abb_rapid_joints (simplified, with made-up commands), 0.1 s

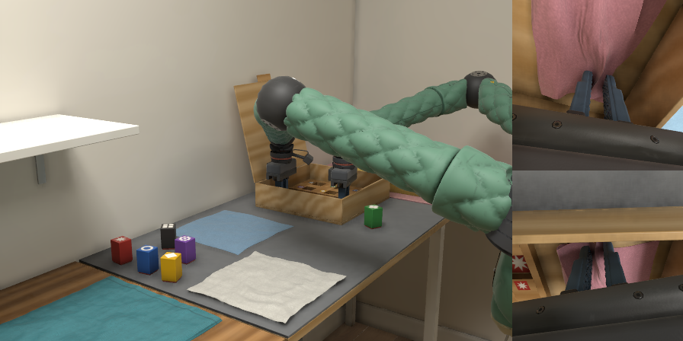R joints 110 49 -113 118 -83 77 -126, 682 -202 22, 0 0 -100, -20 98 0, 16. L joints 109 3 -120 72 -61 70 -115, 874 -158 22, 0 0 -100, -11 99 0, 16. Torso joints 460. Base. Camera -121 1277 564, 59 -77 -25, -80 -60 -1
T_ROB_R: MoveAbsJ [109.6,48.8,-113.0,117.6,-82.8,76.9,-126.3], v10, fine, tool0;
T_ROB_R: g_MoveTo 16.1;
T_ROB_L: MoveAbsJ [109.3,2.6,-120.5,71.6,-61.1,69.8,-115.2], v10, fine, tool0;
T_ROB_L: g_MoveTo 15.9;
Set_torso [460.2];
Set_base [0.0,0.0,0.0];

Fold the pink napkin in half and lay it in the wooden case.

T_ROB_R: MoveAbsJ [109.5,48.5,-112.9,117.6,-82.8,76.9,-126.1], v20, fine, tool0;
T_ROB_R: g_MoveTo 10.1;
T_ROB_L: MoveAbsJ [109.3,2.9,-120.5,71.9,-61.2,69.8,-115.5], v30, fine, tool0;
T_ROB_L: g_MoveTo 10.9;
